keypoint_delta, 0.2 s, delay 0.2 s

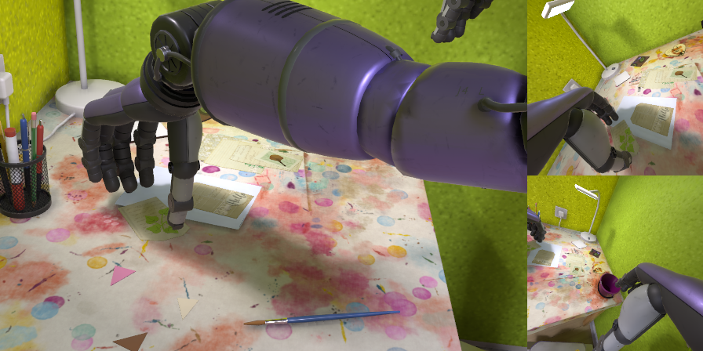R 412 331 1084, -5 100 -6, -64 2 77, 168, tips 26 -19 216, 37 182 218, 7 183 219, -22 184 213, -49 181 180. L -126 538 877, -2 100 2, 57 3 -82, 94, tips 27 -22 218, 37 -142 219, 7 -142 219, -22 -143 213, -48 -146 191. Camera 591, 4 49 87, 100 -7 0

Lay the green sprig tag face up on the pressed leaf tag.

R500500500 L498506501503499497498499504t500500500i500500500r500500500
